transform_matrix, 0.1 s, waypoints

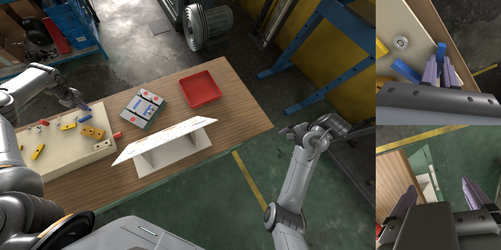R 542 -360 126, 0 0 -100, -74 -67 0, 94. L 361 737 32, 0 0 -100, 100 4 0, 13. Base. Camera 212 20 774, 34 13 -93, 37 -93 0
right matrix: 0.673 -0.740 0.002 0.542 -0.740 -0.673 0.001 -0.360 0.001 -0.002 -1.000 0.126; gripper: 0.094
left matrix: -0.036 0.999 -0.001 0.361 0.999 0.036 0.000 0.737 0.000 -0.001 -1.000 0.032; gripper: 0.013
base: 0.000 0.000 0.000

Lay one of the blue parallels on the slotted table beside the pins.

right matrix: 0.677 -0.736 0.003 0.542 -0.736 -0.677 -0.003 -0.360 0.004 0.000 -1.000 0.126
left matrix: -0.161 0.987 -0.001 0.378 0.987 0.161 0.002 0.693 0.002 0.000 -1.000 0.058; gripper: 0.000
